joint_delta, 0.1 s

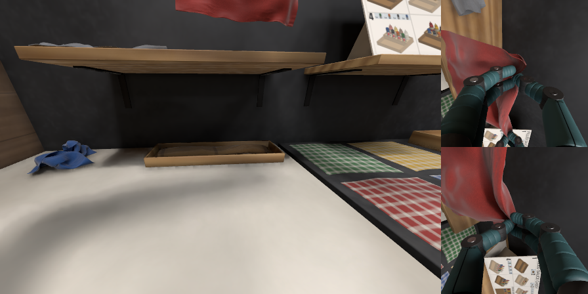R joints 115 65 -50 101 67 -94 58, 546 -176 566, 87 0 -50, 50 0 87, 0, tips 0 -9 145, 12 1 146, -12 0 145. L joints 129 38 -63 84 63 -96 -110, 548 -13 566, 87 0 -50, 50 1 87, 0, tips 0 4 145, 12 -6 146, -12 -6 146. Torso joints 478. Base. Head -5 22. Camera 200 -8 249, 92 -8 -38, -9 -100 0

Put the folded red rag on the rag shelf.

R495475490439476529464500t500523487i500482490m500483491 L493482491432483538458500t500477485i500518491m500517491 B500500500
